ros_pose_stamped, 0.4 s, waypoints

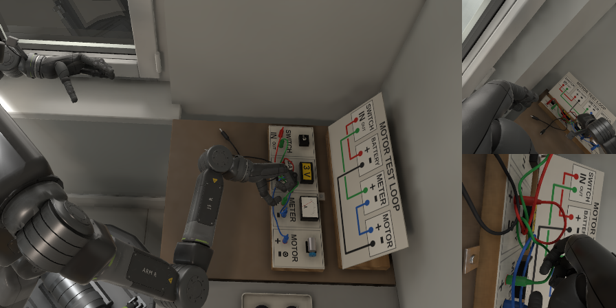R 514 -360 67, 3 -82 -56, 99 -6 14, 13, tips 18 28 106, 17 68 108, 7 43 74, -10 40 66, -22 40 59. L 309 165 190, 7 -99 -15, -100 -7 -6, 96, tips 15 12 123, 21 -106 124, 4 -106 125, -13 -107 122, -28 -104 102. Base. Camera -4 -612 1202, 38 34 -86, 73 -68 6
right_pose: {position: {x: 0.5144, y: -0.3604, z: 0.0666}, orientation: {x: 0.667, y: 0.581, z: -0.294, w: 0.362}}
right_gripper: {position: 0.0126}
right_thumb: {thumb_x: 0.0177, thumb_y: 0.0277, thumb_z: 0.1059}
right_index: {index_x: 0.0173, index_y: 0.0675, index_z: 0.1080}
right_middle: {middle_x: 0.0067, middle_y: 0.0430, middle_z: 0.0737}
right_ring: {ring_x: -0.0095, ring_y: 0.0402, ring_z: 0.0656}
right_little: {little_x: -0.0216, little_y: 0.0395, little_z: 0.0590}
left_pose: {position: {x: 0.3091, y: 0.1654, z: 0.1904}, orientation: {x: 0.540, y: -0.532, z: 0.492, w: 0.429}}
left_gripper: {position: 0.0960}
left_thumb: {thumb_x: 0.0150, thumb_y: 0.0120, thumb_z: 0.1231}
left_index: {index_x: 0.0211, index_y: -0.1057, index_z: 0.1242}
left_middle: {middle_x: 0.0040, middle_y: -0.1062, middle_z: 0.1253}
left_ring: {ring_x: -0.0125, ring_y: -0.1069, ring_z: 0.1215}
left_little: {little_x: -0.0281, little_y: -0.1044, little_z: 0.1022}
base: {forward: 0.0000, left: 0.0000, turn_left: 0.000}

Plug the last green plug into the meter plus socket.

right_pose: {position: {x: 0.5130, y: -0.3056, z: 0.0943}, orientation: {x: 0.666, y: 0.657, z: -0.200, w: 0.291}}
right_gripper: {position: 0.0119}
right_thumb: {thumb_x: 0.0176, thumb_y: 0.0276, thumb_z: 0.1059}
right_index: {index_x: 0.0171, index_y: 0.0657, index_z: 0.1081}
right_middle: {middle_x: 0.0067, middle_y: 0.0431, middle_z: 0.0733}
right_ring: {ring_x: -0.0096, ring_y: 0.0403, ring_z: 0.0650}
right_little: {little_x: -0.0214, little_y: 0.0395, little_z: 0.0591}
left_pose: {position: {x: 0.3095, y: 0.1659, z: 0.1901}, orientation: {x: 0.540, y: -0.532, z: 0.492, w: 0.429}}
